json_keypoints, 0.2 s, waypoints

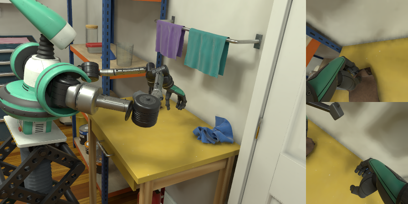R 600 -199 978, 0 0 -100, 99 -14 0, 40, tips 15 19 124, 21 74 125, 4 74 125, -12 75 122, -28 76 110. L 683 52 906, -11 -7 -99, -84 -53 13, 3, tips 15 -40 123, 21 -58 126, 4 -59 125, -12 -53 122, -27 -55 110. Base. Camera -272 -1127 1515, 58 72 -38, 80 -60 7
{"right": {"points": [600.5, -199.6, 1098.3, 570.7, -195.0, 978.3, 629.9, -203.2, 978.2], "thumb": [14.7, 19.4, 124.4], "index": [21.1, 74.4, 125.3], "middle": [3.7, 74.0, 125.4], "ring": [-12.4, 74.6, 122.0], "little": [-27.7, 76.3, 109.6]}, "left": {"points": [696.8, 60.6, 1024.9, 673.6, 45.8, 907.5, 693.0, 58.0, 904.4], "thumb": [15.5, -40.1, 123.1], "index": [21.0, -57.8, 125.7], "middle": [3.8, -58.6, 125.1], "ring": [-12.4, -52.9, 122.1], "little": [-27.1, -54.7, 109.6]}, "base": [0.0, 0.0, 0.000]}

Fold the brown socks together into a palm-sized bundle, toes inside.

{"right": {"points": [600.4, -199.5, 1098.3, 570.6, -195.0, 978.4, 629.8, -203.1, 978.3], "thumb": [14.8, 19.5, 124.4], "index": [21.1, 73.8, 125.2], "middle": [3.7, 74.1, 125.3], "ring": [-12.4, 74.7, 121.9], "little": [-27.6, 76.5, 109.6]}, "left": {"points": [698.2, 61.6, 1024.4, 676.3, 47.6, 906.8, 693.1, 58.2, 904.2], "thumb": [16.6, -50.7, 119.5], "index": [20.7, -50.0, 123.0], "middle": [4.1, -54.0, 123.1], "ring": [-12.0, -53.0, 121.6], "little": [-27.6, -55.7, 109.6]}}
